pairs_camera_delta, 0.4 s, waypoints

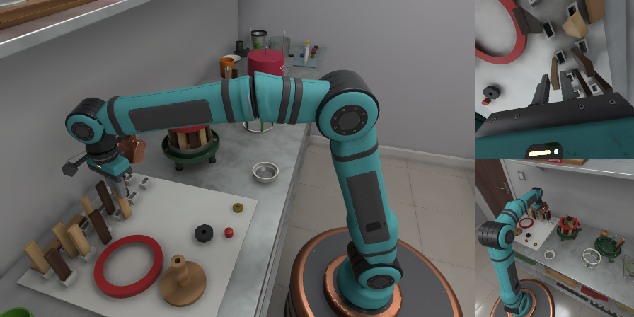R -324 89 807, 2 78 63, -86 -30 41, 21. Base. Camera 1499, -2 -78 -62

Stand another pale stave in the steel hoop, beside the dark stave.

position x=+0 y=-6 z=-4 grip=-21 | base forward=+0 left=+0 turn_left=+0.0
